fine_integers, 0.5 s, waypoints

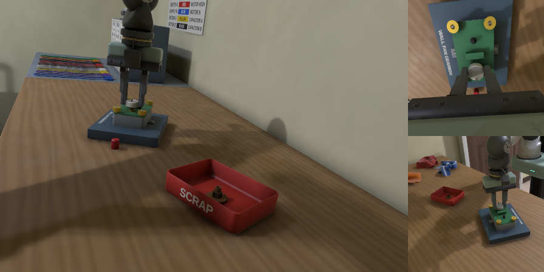R 605 320 81, 0 0 -100, 91 -41 0, 28. Camera 449 -385 256, 42 85 -32, 91 -40 14
60539,32002,8056,26337,17068,7,2836

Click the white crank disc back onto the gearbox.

60559,31985,6892,26330,17078,19,1838
